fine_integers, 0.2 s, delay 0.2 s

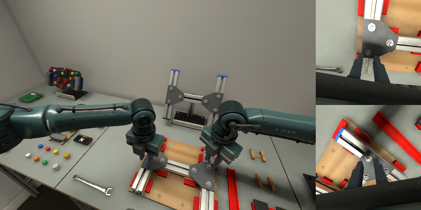R 344 -251 947, 1 0 -100, -92 -38 -1, 24. L 396 -27 947, 0 0 -100, -59 -80 0, 24. Base. Camera 115 -16 1382, 79 -15 -59, -18 -98 0
34418,-25052,94663,-26090,17422,-78,2355,39586,-2747,94661,29830,-9823,50,2355,0,0,0

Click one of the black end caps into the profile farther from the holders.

34428,-25035,94625,-26091,17420,-76,2355,39635,-2755,94602,29830,-9824,48,2355,-419,190,-154
